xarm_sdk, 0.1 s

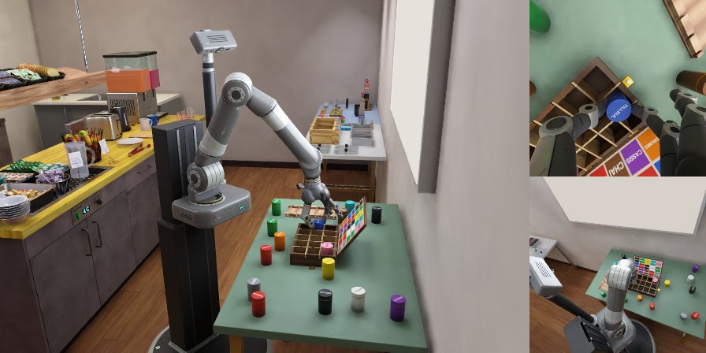R 407 290 77, 5 13 -99, 25 96 14, 40, tips 0 -32 175, 30 95 176, 0 32 178, -30 98 175. Base. Camera 1391 -1097 864, -64 70 -33, 74 67 -3
arm.set_servo_cartesian([406.5, 290.3, 76.8, 172.0, 0.6, 165.5])
arm.set_gripper_position(226)
arm.move_thumb(0.0, -32.1, 175.4)
arm.move_index(30.3, 94.6, 175.8)
arm.move_middle(0.0, 31.6, 178.3)
arm.move_ring(-30.3, 98.2, 175.2)
base.move(0.0, 0.0, 0.0)

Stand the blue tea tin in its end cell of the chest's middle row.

arm.set_servo_cartesian([406.6, 290.5, 76.6, 171.8, 0.6, 165.5])
arm.set_gripper_position(270)
arm.move_thumb(0.0, -39.1, 175.9)
arm.move_index(30.3, 99.1, 173.7)
arm.move_middle(0.0, 36.1, 177.8)
arm.move_ring(-30.3, 102.0, 173.3)
